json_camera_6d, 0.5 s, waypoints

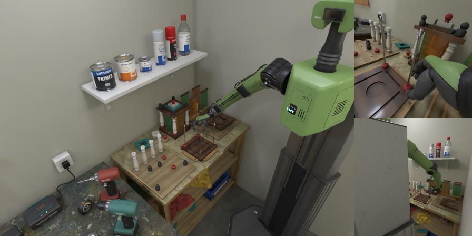R 157 90 1561, -15 95 27, -95 -22 24, 41, tips 15 19 124, 24 75 125, 6 76 125, -10 40 66. Base. Camera 1067, -5 -81 -58
{"arm": {"position": [0.157, 0.090, 1.561], "rotation": [-0.285, 0.219, -0.933, -0.946, -0.220, 0.237], "gripper": 0.041, "thumb": [0.015, 0.019, 0.124], "index": [0.024, 0.075, 0.125], "middle": [0.006, 0.076, 0.125], "ring": [-0.010, 0.040, 0.066]}, "base": [0.000, 0.000, 0.000]}

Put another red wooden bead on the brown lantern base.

{"arm": {"position": [0.124, 0.018, 1.530], "rotation": [0.126, 0.364, -0.923, -0.988, -0.041, -0.151], "gripper": 0.042, "thumb": [0.015, 0.019, 0.124], "index": [0.024, 0.075, 0.125], "middle": [0.006, 0.076, 0.125], "ring": [-0.010, 0.040, 0.066]}, "base": [0.000, 0.000, 0.001]}
